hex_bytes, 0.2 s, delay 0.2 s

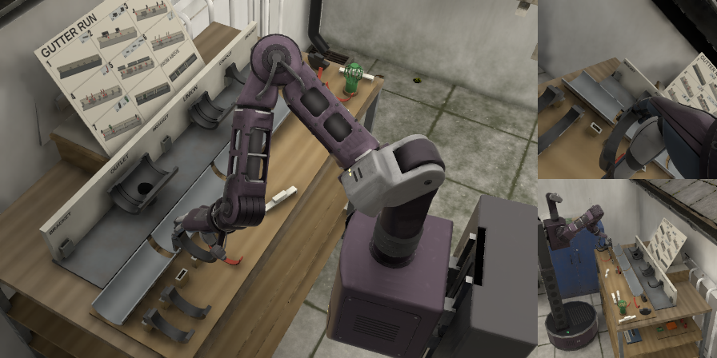R -126 965 657, -2 100 2, -88 -3 48, 81, tips 12 -17 101, 18 96 101, 3 92 103, -11 87 102, -23 84 88. Base. Camera 1116, 1 75 66, 100 -2 0

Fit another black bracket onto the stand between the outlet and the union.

63398D7B38008008000007FD81D8097FE7E58008007F3805800800800800800800800800800
